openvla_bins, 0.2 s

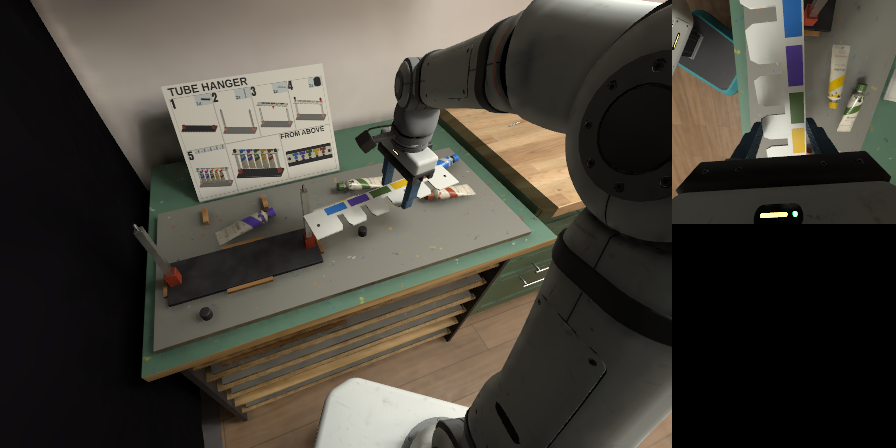R 124 -67 633, -2 62 78, -46 -70 54, 61. Base. Head 14 49. Camera 623, 0 -66 -75

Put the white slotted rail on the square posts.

89 126 106 129 127 126 120 128 128 128 128 128
